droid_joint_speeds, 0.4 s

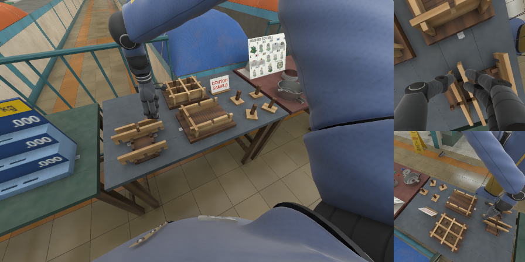R joints 119 6 -113 105 -64 23 16, 663 131 137, 0 -1 -100, -99 15 0, 21, tips 0 -22 176, 15 21 178, -15 21 178. Torso joints 586. Base. Camera 133 -13 597, 63 -9 -77, -14 -99 0

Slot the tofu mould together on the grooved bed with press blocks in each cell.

[-0.01, -0.34, -0.07, -0.31, 0.11, 0.08, -0.88, 0.86, 0.000, 0.000, 0.000, 0.000, 0.000, 0.000, 0.000, 0.000, 0.000, -0.001, 0.000, 0.000, 0.000]
